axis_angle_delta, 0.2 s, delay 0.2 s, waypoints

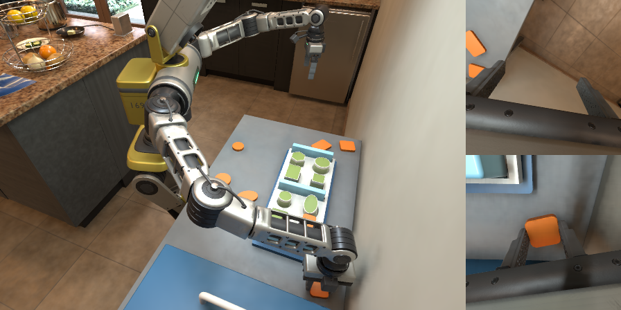R 476 -524 15, 0 0 -100, 100 -10 0, 45. L 535 275 231, 0 0 -100, 0 100 0, 110. Base. Camera 266 -842 767, -3 74 -68, 100 4 0

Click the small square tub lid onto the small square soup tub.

right position: 0.9 2.0 7.0; rotation: 0.10 -0.94 0.34 0.1; gripper: 3.5
left position: 0.0 0.0 0.0
base: 0.0 0.0 0.0
